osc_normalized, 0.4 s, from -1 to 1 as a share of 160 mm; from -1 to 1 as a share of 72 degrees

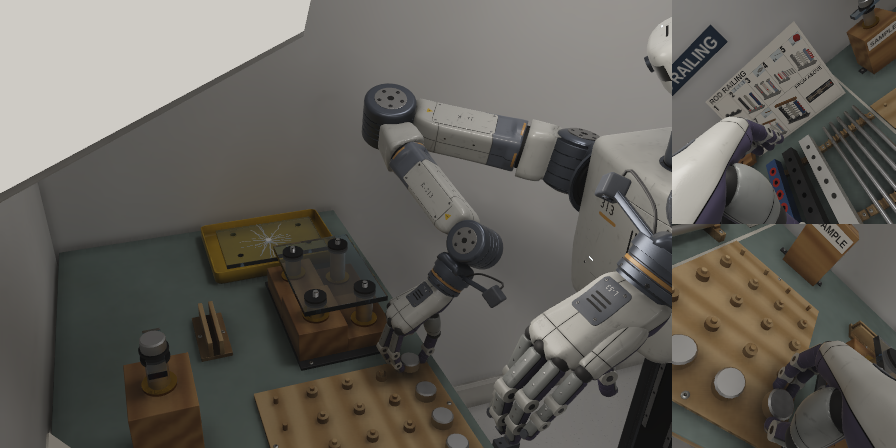R 421 -94 837, 0 0 -100, 100 2 0, 27, tips 15 26 124, 24 69 125, 6 68 125, -10 40 60, -21 40 54. L 460 306 1135, 0 0 -100, -100 0 0, 96, tips 15 12 123, 21 -106 124, 4 -106 125, -13 -107 122, -28 -104 102. Base. Camera 798 692 1596, -26 -83 -50, -96 30 0

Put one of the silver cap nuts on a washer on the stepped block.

[0.031, -0.096, 0.521, 0.001, 0.006, 0.266, 0.75, 0.000, 0.000, 0.000, 0.000, 0.000, 0.000, 0.000, 0.000, 0.000, 0.000, 0.005, -0.010, -0.002, 0.005, -0.007, 0.000, 0.000, 0.000, 0.000, 0.000, 0.000, -1.00, 0.000, 0.000, 0.000, 0.000, 0.000, 0.000, 0.000, 0.000, 0.000, 0.000, 0.000, 0.000, 0.000, 0.000, 0.000, 0.000, 0.000, 0.000]
